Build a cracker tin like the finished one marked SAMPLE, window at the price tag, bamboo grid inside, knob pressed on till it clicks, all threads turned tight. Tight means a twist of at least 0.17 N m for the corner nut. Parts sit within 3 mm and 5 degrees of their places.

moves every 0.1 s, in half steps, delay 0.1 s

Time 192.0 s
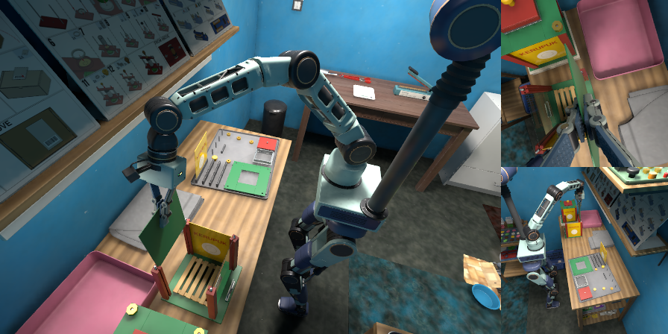C543 R452642349490596475406499534001e533563411

hold
R500502500499498503500
hold
R500500500500498500500
hold
R499498498500498500500
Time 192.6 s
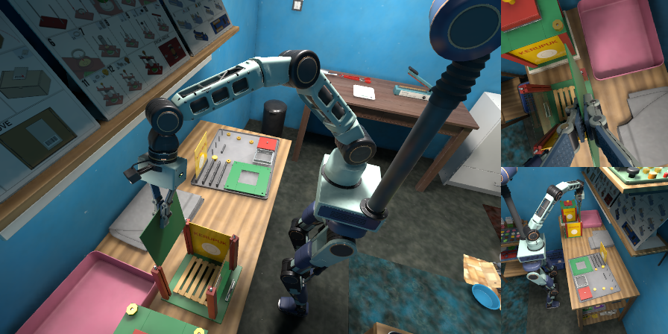C543 R452642349490596475405499533001e533563411

hold
hold
hold
R501500502498498501500
R500502504496498502500
R501506506496498502500
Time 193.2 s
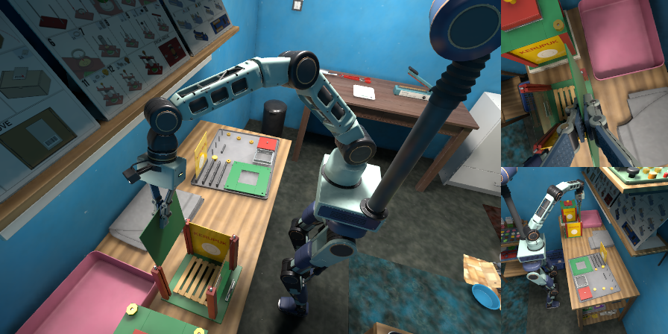C543 R452642349490596474405499532001e534563412

R499508507496498502500
R501508506496498500500
R501504506
R502502504498500501500
R501502502
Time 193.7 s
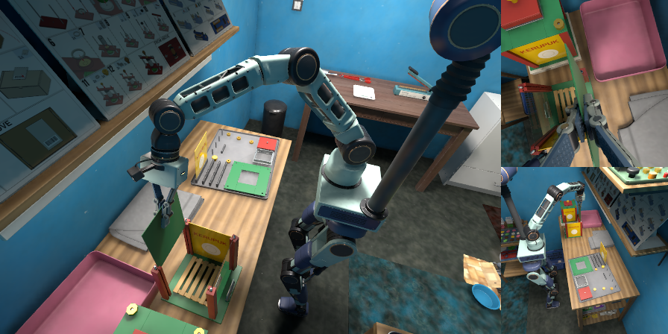C543 R452644351490595470405499531001e534562415

hold
hold
R501514506496500502500
R502534512493500504500
R502558512492498502500
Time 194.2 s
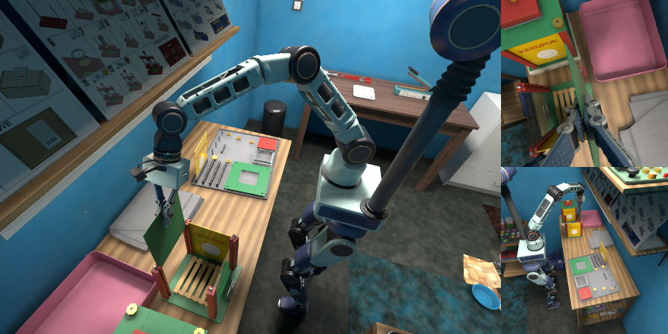C543 R452648352488594468405498531001e535562417

R500578509
R500592504498500501500
R501594502
R501594502e469536501
R499592503
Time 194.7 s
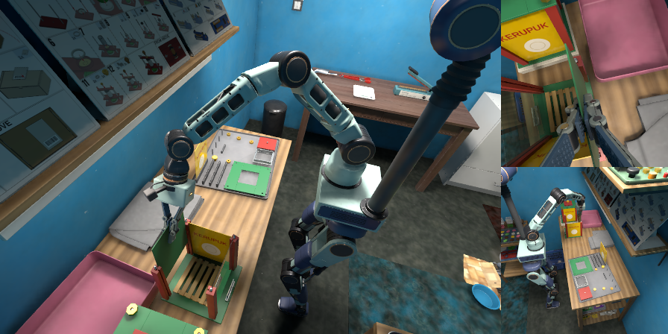C543 R453672353487593465405499530001e528569419

R500584504502500499500
R500570504
R500548504
R500524504
R500508504
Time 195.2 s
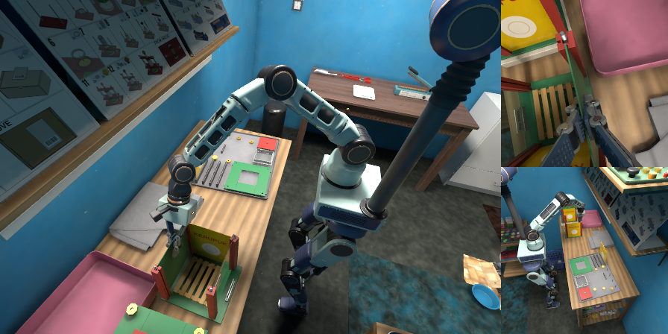C543 R453689353488593465405499530001e522576418

hold
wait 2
R498498505
R497498504500502500500
hold
R497498504
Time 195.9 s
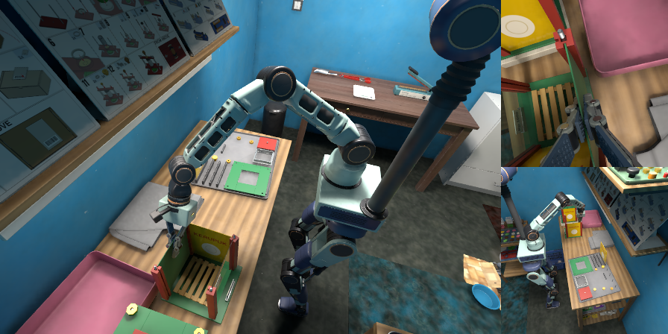C543 R452689353488593465405499531001e522576418

hold
hold
hold
R497498504500500500512
hold
hold
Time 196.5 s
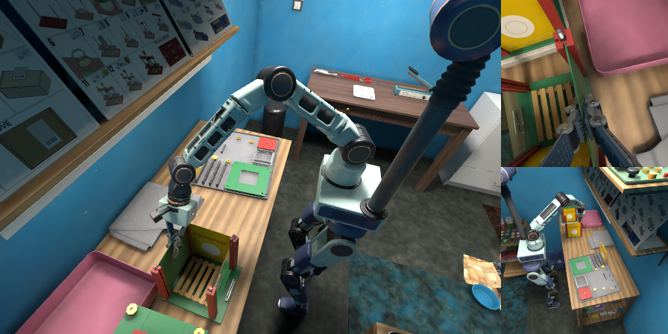C543 R452689354488593465405499532012e522576418

R502500499
hold
hold
hold
R499480498
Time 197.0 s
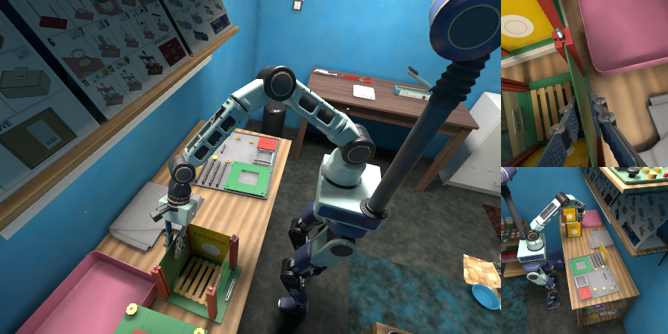C543 R452689354488593465405499531018e522576418

R499458498
R500430500
R501412506e529460512
R503414539501498502500e533458532
R506432579
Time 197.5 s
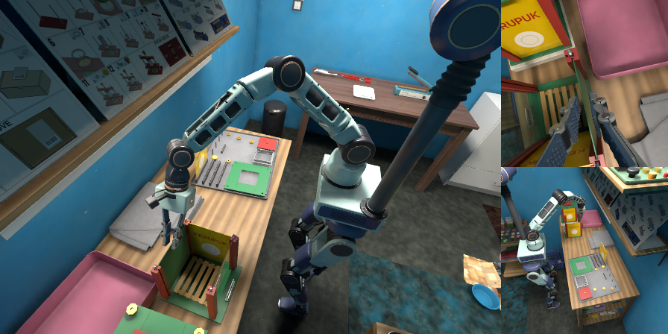C543 R452671357487593466405498531018e529567421

R509450609500496500500
R508466625502494499503
R503494632503492501503
R496522632503490501500
R491540630502492499500e496522568
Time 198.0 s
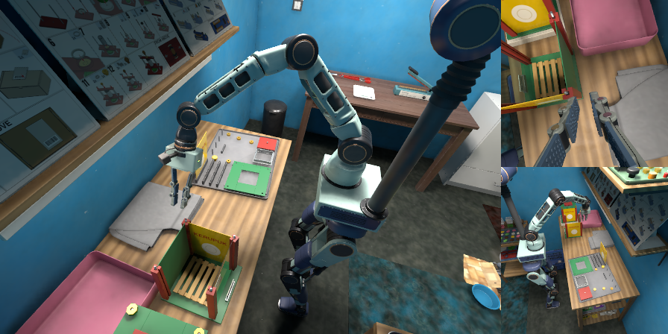C543 R454665390488593466403497526021e537562438

R487548627502496499500e491530568
R485550628503498501500e492534566
R484550629503498501500
R485548628
R487548627501498502500
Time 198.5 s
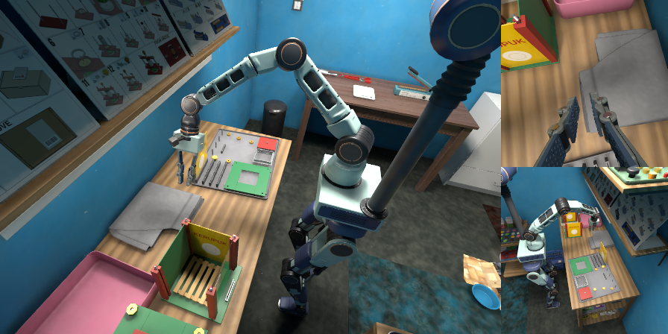C543 R451678425489594467403497523021e535571456

R487548623501496502500
R488544613
R490532583
R495520553503500501500
R498510522
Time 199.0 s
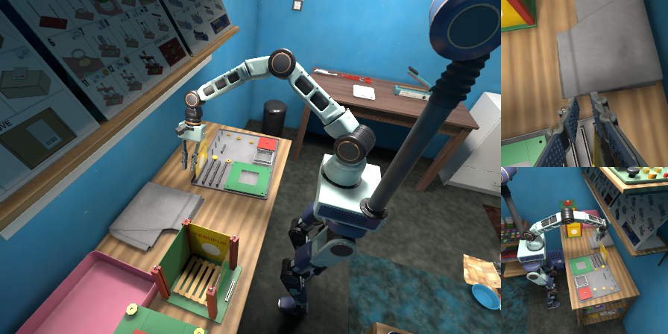C543 R448688451490594467402497520021e533583467

R498502505
hold
hold
R507510512e505506513
R514518526
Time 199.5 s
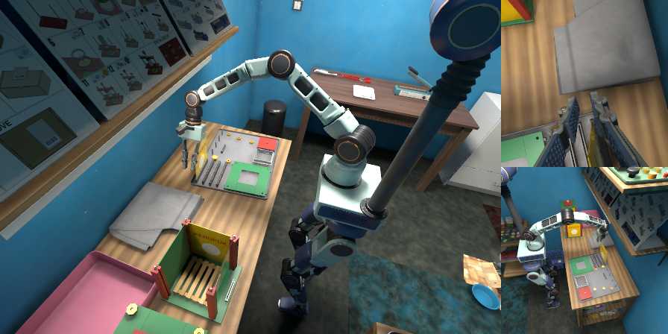C543 R449689453490594468402496520021e533583468

R518514545
R515504562
R516500576
R516500580
R515500578
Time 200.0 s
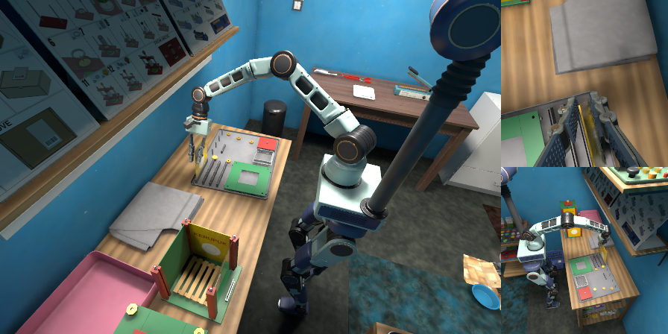C543 R453691470490594467402496520021e537586475

R515502574
R512502555
R508500532
R502500512
hold
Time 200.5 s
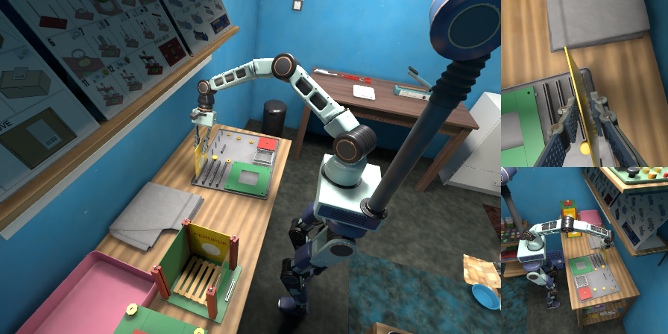C543 R456691482490594467402496520021e539590479

R500500500
R500498500500500500479
hold
hold
hold
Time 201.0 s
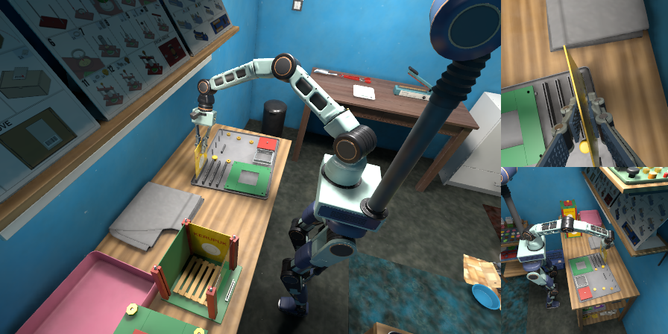C543 R456691482490594467402496520002e539590479

hold
hold
hold
hold
R499488498e504498503
R499476498e507492501
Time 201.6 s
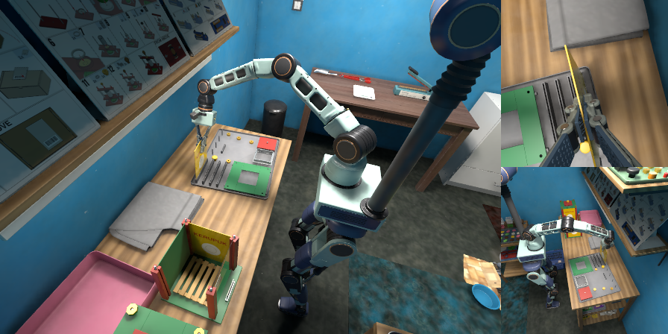C543 R456691482490594467402497520001e539590480

R503468501
R502470499
R504480495504492503500
R507490492506480506500
R515492485507464512500
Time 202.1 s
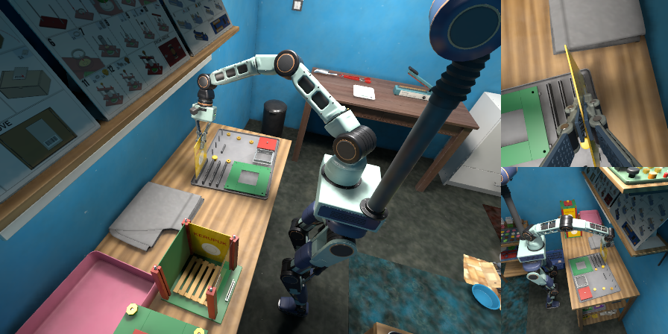C543 R457685482490594468401495516001e541585479

R520492482510452518500
R524490480513448520500
R523490476512446518500
R522488474512446518500e531476506
R522484470511444517500
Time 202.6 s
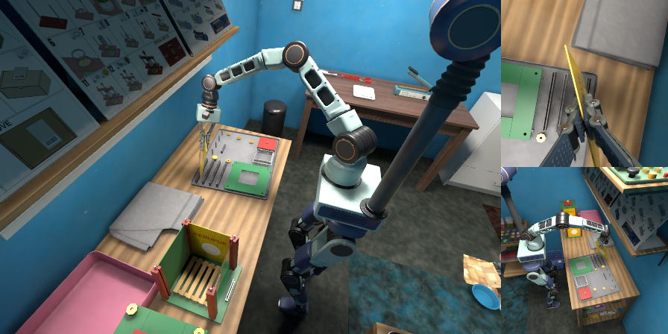C543 R462683476488596473407480469001e549577479

R522476461511446517500
R520470448511446517500
R519462435513444516500
R518454424513444516500
R516446412515444515500e525454471
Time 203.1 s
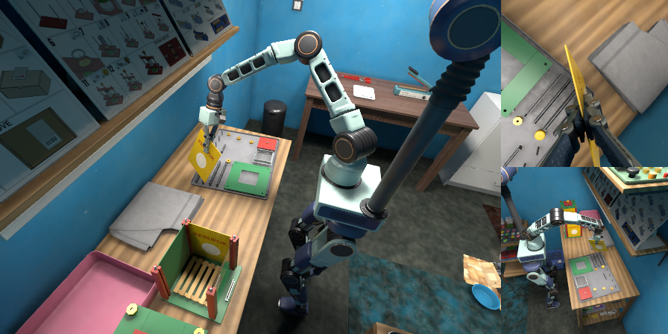C543 R468675462486596477440474424001e556567475

R517440405514446513500
R517436400514446513500
R516436396512444514500
R516436396513444511500
R516436398513444511500
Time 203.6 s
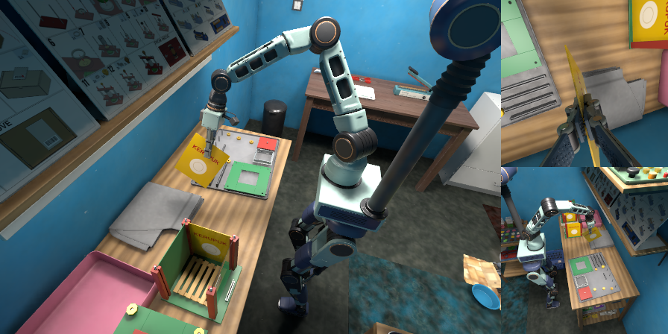C543 R472659435484597483491481402001e562555463

R516436398513444511500e512476464
R517438397515444510500e509480466
R516440398515444510500e503484467
R513440398515444510500e498488467
R510446401515444510500e487492468
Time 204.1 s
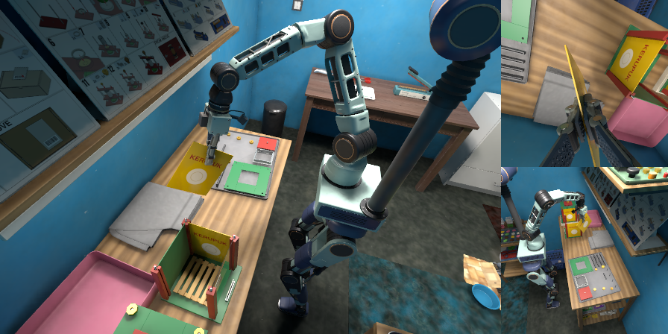C543 R476642407482598488544497410001e564549452

R508454405514444509500e478498471
R502464408514444509500e466506471
R499472410515446508500e459512470
R496480413515446508500e451516468
R491488416515444508500e447520465
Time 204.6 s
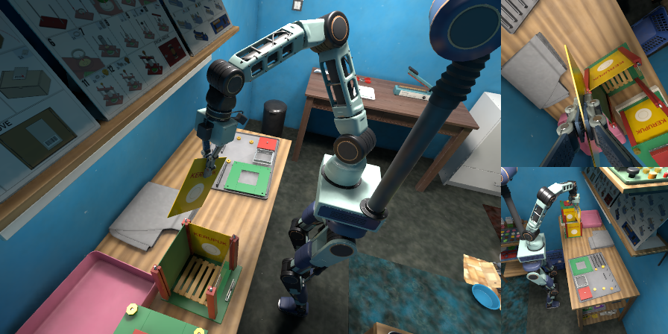C543 R476631382481598493583513446001e553551443

R488496418515444506500e442526461
R484502420515444506500e442530456
R483504423516444505500e446532450
R485504422516444505500e450532445
R485504422516444505500e452534440
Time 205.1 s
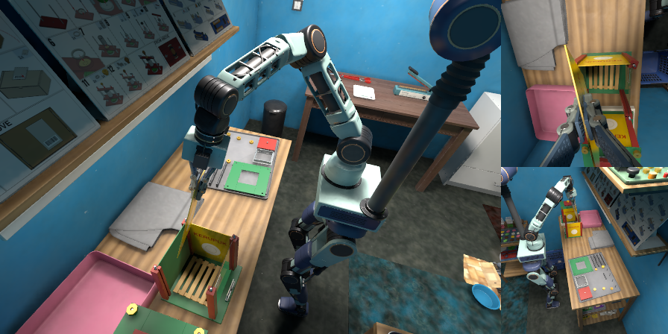C543 R472630359480598498598520500001e537560430

R483504423516444505500e458538434
R482506421516444505500e464540429
R485506422515444503500e468540424
R484504420517444502500e473542417
R483504423517446502500e482542412
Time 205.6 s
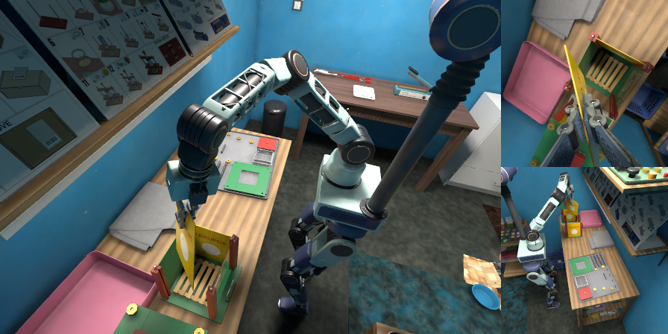C543 R468632338478597503583517553001e527571408

R483506423517444502500e487546405
R481504424517444502500
R482504425519446501500
R484504432516452500500
R489504449512464501500
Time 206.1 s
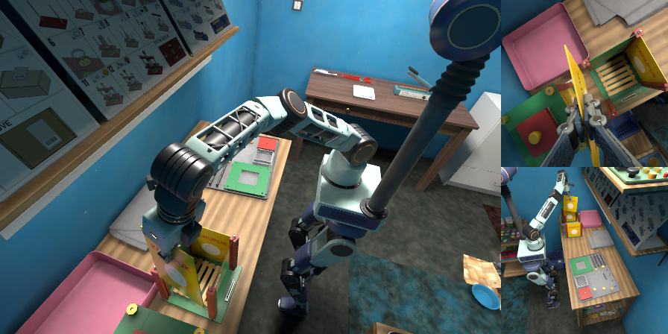C543 R463633317476597509546503589001e528586379

R492502473507478501500
R496498488503490501500
hold
hold
R500498500501500502500
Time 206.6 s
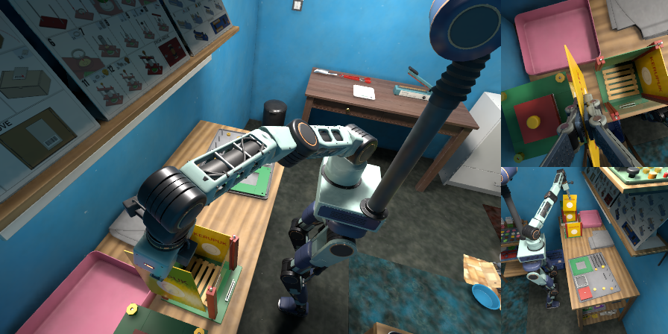C543 R462633311475596510532499595001e532591370

R500498500
R501500502
R500498513
R502496529
R503494551498500501500
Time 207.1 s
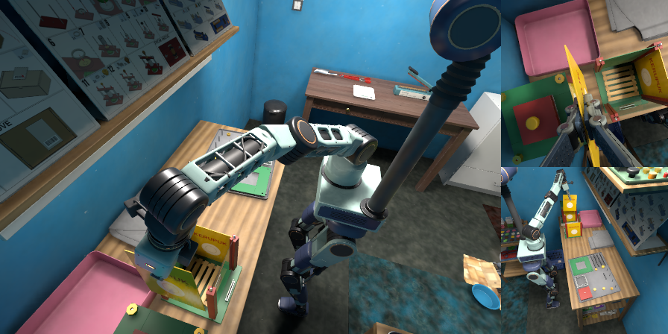C543 R462633312474596511532498595001e530587376

R505496568
R505504561500500500500e480468586
R506512540500500500500
R502516517
R500510504
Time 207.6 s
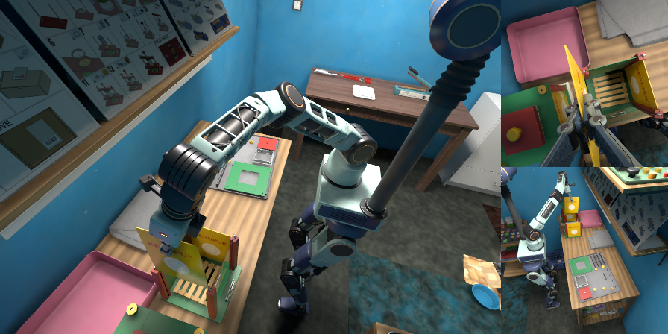C543 R463635326472596510532499595001e525579395

R500506500
hold
hold
hold
R500500500
R501504502
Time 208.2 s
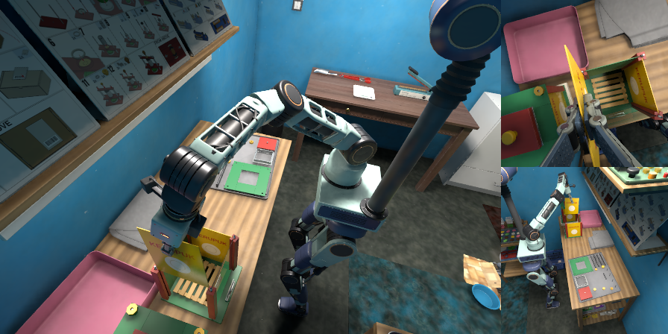C543 R463636326473596510532499595001e525579395

R501508502
R501508502
R500508500
R500508500
R500510500
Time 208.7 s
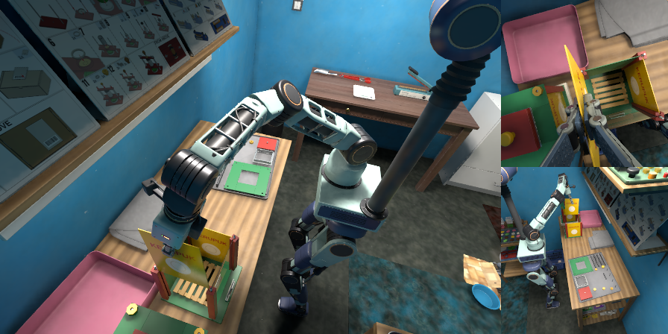C543 R463639327473596510532499595001e524580396

R499508503
R496508502
R496508502
R500508500
R500506500
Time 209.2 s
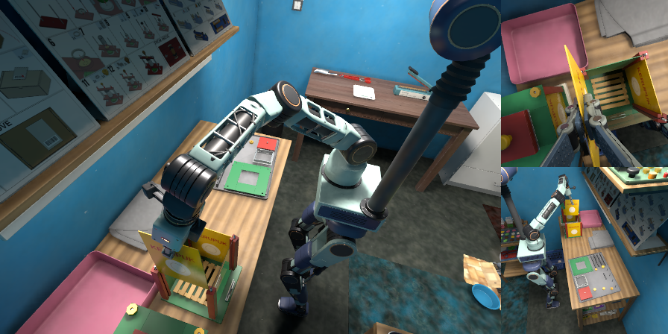C543 R462641327473596510532499595001e523580397

R500504500
hold
hold
hold
R506512499500500504500
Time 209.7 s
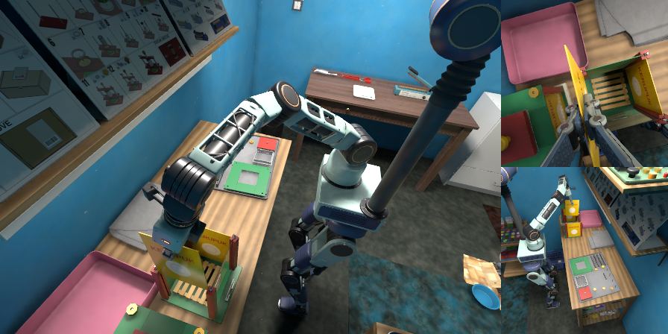C543 R462642327473596510532499595001e523581397

R512530496502500508500
R513554495503500510500
R512574496504500507500e488516504
R506590499e481530503
R504600498e480536502
